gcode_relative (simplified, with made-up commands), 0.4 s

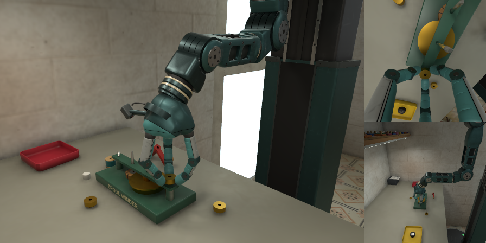R 394 70 77, 0 0 -100, -100 -6 0, 23, tips 0 -20 152, 17 10 152, -17 10 152. Base. Camera 628 484 340, -51 -80 -31, -84 54 0

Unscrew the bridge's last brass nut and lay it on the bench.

G91 G1 X-0.1 Y0.0 Z0.4 A0.1 B0.2 C-41.4 S28.8
M100 (thumb) 0.0 -3.2 0.3
M100 (index) 1.6 1.6 0.3
M100 (middle) -1.9 1.0 0.3
